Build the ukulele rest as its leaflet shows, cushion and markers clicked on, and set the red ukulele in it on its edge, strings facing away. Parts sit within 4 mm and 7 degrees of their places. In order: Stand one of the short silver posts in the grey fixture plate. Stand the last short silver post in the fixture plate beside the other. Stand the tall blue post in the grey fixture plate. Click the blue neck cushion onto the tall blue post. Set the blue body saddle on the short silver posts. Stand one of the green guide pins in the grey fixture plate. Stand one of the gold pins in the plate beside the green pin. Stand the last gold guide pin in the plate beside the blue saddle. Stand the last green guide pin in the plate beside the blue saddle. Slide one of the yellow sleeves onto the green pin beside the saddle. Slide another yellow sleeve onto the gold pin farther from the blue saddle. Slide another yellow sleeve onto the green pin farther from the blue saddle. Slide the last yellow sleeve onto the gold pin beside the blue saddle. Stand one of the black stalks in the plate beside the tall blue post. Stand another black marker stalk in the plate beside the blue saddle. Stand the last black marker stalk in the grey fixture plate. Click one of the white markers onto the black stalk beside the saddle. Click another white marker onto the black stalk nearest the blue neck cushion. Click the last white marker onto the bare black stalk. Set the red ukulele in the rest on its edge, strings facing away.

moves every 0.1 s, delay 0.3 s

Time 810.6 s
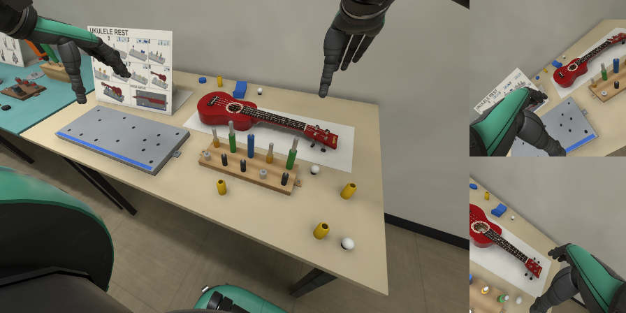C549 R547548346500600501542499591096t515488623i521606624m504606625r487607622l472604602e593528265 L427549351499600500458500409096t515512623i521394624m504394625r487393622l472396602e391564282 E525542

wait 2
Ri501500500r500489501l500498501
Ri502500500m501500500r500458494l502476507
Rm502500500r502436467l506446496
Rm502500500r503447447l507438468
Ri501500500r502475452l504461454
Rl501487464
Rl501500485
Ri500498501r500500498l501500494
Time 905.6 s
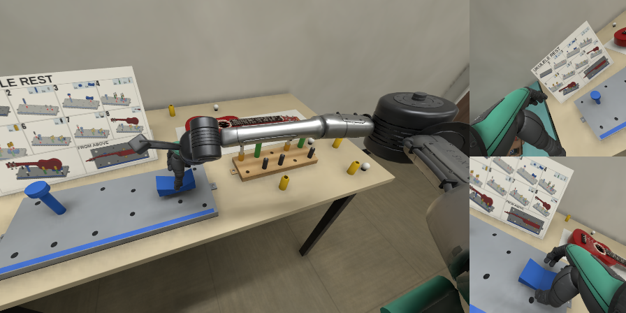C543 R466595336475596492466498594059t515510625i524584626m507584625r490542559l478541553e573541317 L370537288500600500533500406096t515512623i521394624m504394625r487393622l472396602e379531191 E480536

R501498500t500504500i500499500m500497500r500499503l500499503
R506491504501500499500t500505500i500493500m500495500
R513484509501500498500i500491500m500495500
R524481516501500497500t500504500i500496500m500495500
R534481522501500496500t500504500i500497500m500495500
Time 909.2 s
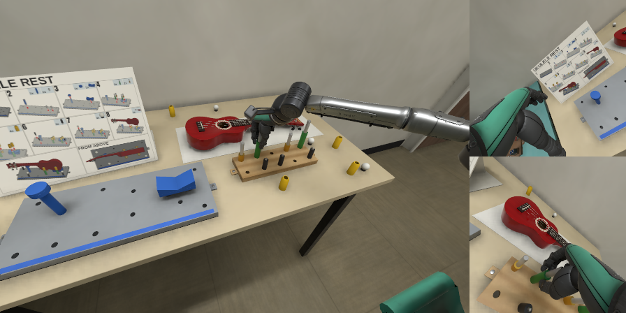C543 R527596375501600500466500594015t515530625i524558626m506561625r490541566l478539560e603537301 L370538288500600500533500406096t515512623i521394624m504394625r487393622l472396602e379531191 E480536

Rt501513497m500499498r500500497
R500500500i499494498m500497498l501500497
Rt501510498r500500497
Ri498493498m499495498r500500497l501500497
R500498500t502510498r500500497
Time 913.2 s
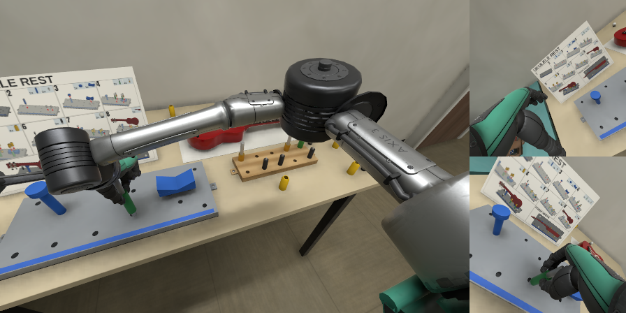C543 R441590316500600501466499594011t515532624i524556626m506560625r490543556l478541551e532531316 L370538288500600500533500406096t515512623i521394624m504394625r487393622l472396602e379531191 E480536

R498503499501500501500
R499504500
R500505500
R501505500
R500505500
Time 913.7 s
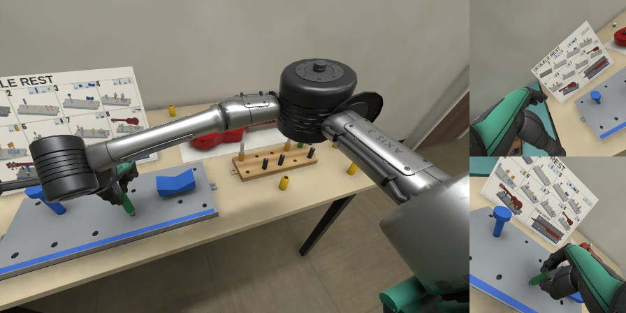C543 R440591316498600504466496594012t514532624i524556626m506560625r490543556l478541551e531532316 L370538288500600500533500406096t515512623i521394624m504394625r487393622l472396602e379531191 E480536

R500505501
R500505501
R500505501
R500504500
R500504500
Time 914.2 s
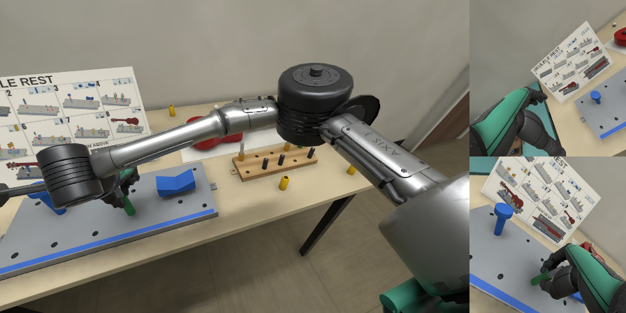C543 R440594316498600504466496594012t513532624i524555626m506561625r490543556l478541551e531533315 L370538288500600500533500406096t515512623i521394624m504394625r487393622l472396602e379531191 E480536

hold
R500499500t502512497i499495498
hold
R500500501
hold
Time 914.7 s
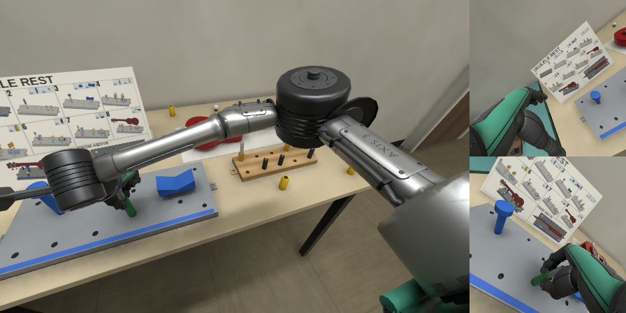C543 R440596317498600504467496594011t513531624i523555626m506560625r490543556l478541551e530534316 L370538288500600500533500406096t515512623i521394624m504394625r487393622l472396602e379531191 E480536

hold
hold
R501499500t502510498i499496499m500495498
Rt501504499i500498499m500498499
R500499500t500499500i500501500m500501500
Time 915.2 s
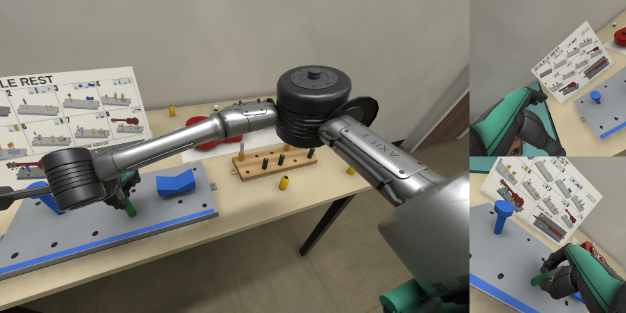C543 R440595317498600504466496594012t514531625i524555625m506560625r490543556l478541551e530534316 L370538288500600500533500406096t515512623i521394624m504394625r487393622l472396602e379531191 E480536

R500497500m500501500
R500488500t500498500i500502500m500502500
R500477500t500498500i500502500m500502500
R500466500t500495500i500506500m500505500r500499501l500500501
R503460502500501499500t501494500i500512500m500507500r500498503l500500503
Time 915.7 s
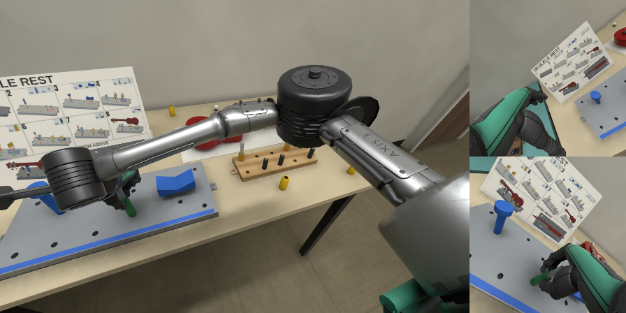C543 R440594316498600504466496594015t514530625i524557626m506562625r490543556l478541551e531533315 L370538288500600500533500406096t515512623i521394624m504394625r487393622l472396602e379531191 E480536

R518464510500503499500t501496500m500505500r500499503l500499503
R533475519500505500500i500507500r500498506l501498506
R543488526500506500500r500500504l500499503
R548497529499507499500r500499503l500500503
R548502529499508499500r500500502l500500502
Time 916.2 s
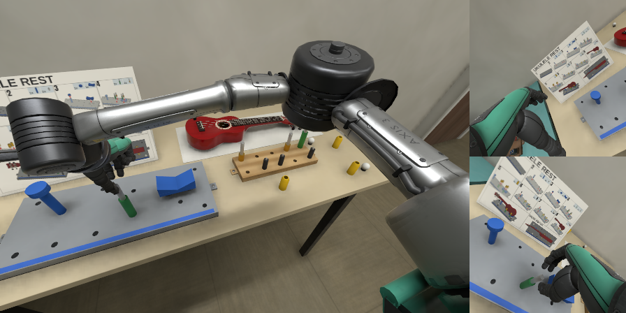C543 R445577320499600504470496595030t515524625i524568626m506569625r490542559l478541554e539524317 L370538288500600500533500406096t515512623i521394624m504394625r487393622l472396602e379531191 E480536

R547503528499508500500t500501500r500500502
R547503528499508500500r500500502
R548503528500509499500r500500502l501500501
R548503529500510499500
R547503529499510499500
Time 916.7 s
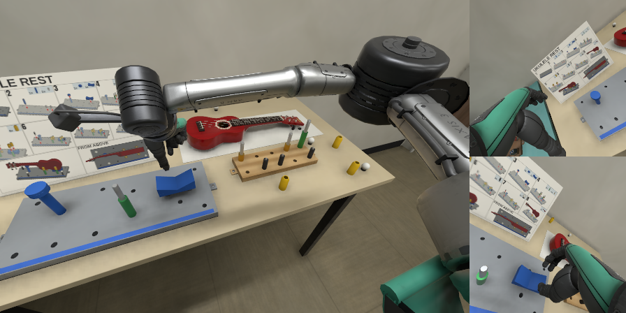C543 R473576336499600503484497599030t515524625i524569626m506569625r490541564l478540558e564525318 L370538288500600500533500406096t515512623i521394624m504394625r487393622l472396602e379531191 E480536

R547503528499509499500l500499501
R547503528500509499500
R547503528500510500500
R547503528499510500500
R548503529499510499500
